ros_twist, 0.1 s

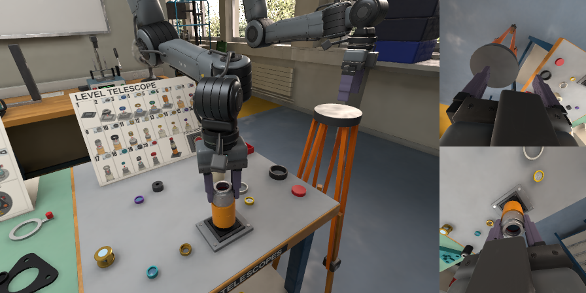R 397 -293 953, 0 0 -100, 62 78 0, 46. L 488 184 1078, 0 0 -100, 0 -100 0, 94. Base. Camera 654 -563 1272, -61 63 -48, 74 68 -4

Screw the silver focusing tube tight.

right_twist: {linear: {x: 0.002, y: -0.004, z: -0.004}, angular: {x: 0.03, y: 0.03, z: -0.01}}
right_gripper: {position: 0.057}
left_twist: {linear: {x: 0.000, y: 0.000, z: 0.000}, angular: {x: 0.00, y: 0.00, z: 0.00}}
left_gripper: {position: 0.094}
cmd_vel: {linear: {x: 0.000, y: 0.000}, angular: {z: 0.00}}
